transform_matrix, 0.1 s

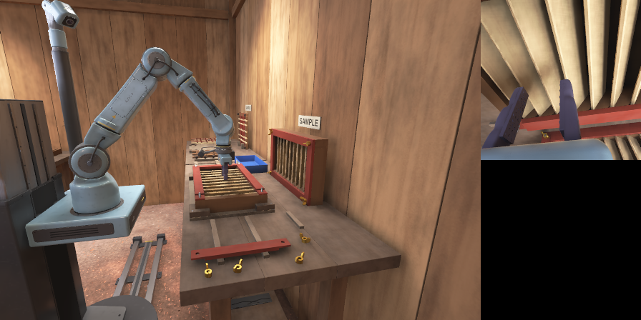R 531 46 116, -1 0 -100, 0 100 0, 41. Base. Camera 403 -864 391, 21 95 -23, 98 -21 0
matrix: -1.000 -0.003 -0.005 0.531 -0.003 1.000 0.001 0.046 0.005 0.001 -1.000 0.116; gripper: 0.041
base: 0.000 0.000 0.000

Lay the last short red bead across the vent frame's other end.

matrix: -1.000 -0.003 -0.006 0.529 -0.003 1.000 -0.001 -0.006 0.006 -0.001 -1.000 0.116
